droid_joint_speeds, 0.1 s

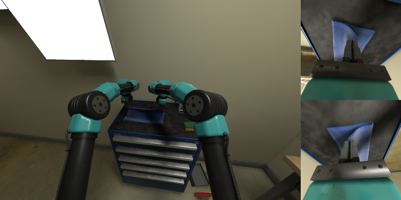R joints -22 47 69 -19 74 -53, 719 -75 111, -1 -1 -100, -99 13 1, 4. L joints -12 46 63 -20 76 -80, 753 207 109, -1 0 -100, 99 -14 -1, 3. Camera 60 2 567, 87 2 -50, 2 -100 0

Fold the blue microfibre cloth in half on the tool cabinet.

[0.16, 0.39, -0.47, -0.03, 0.01, -0.21, 1.00, 0.07, 0.48, -0.61, 0.00, 0.10, -0.10, 0.95]
